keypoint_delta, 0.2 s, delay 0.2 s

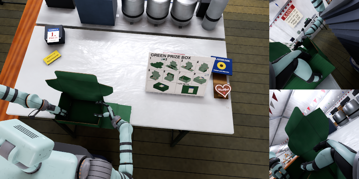R -198 1255 423, -100 1 7, 7 -14 99, 57, tips 23 9 106, 18 79 106, 7 80 105. L -415 1298 405, 14 99 -2, -99 14 10, 31, tips 13 -18 104, 18 -62 105, 4 -62 106. Base. Camera 2111, 2 91 40, 100 -2 0

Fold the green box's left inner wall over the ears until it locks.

R499508499500499489502496510t490490499i500501500m497501500 L508515500501496500457507504t501491498i500508499m500504498 B500500500
